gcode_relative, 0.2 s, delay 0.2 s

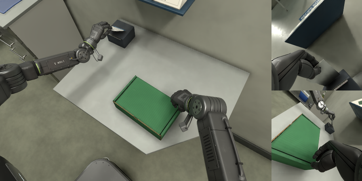R 590 -111 118, 7 -6 -100, 27 96 -4, 9, tips 13 29 105, 17 50 105, 4 50 105, -10 51 102, -23 52 92. L 718 387 137, 86 10 -51, -50 -6 -86, 0, tips 13 -38 102, 18 -47 105, 3 -47 105, -10 -46 101, -23 -44 92. Base. Camera 329 -186 751, 30 35 -89, 65 -76 -8

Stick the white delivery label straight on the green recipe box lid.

T1 G91 G1 X0.4 Y0.0 Z-0.3 A0.0 B0.0 C0.0 S9.1
T2 G91 G1 X-17.0 Y-42.9 Z2.4
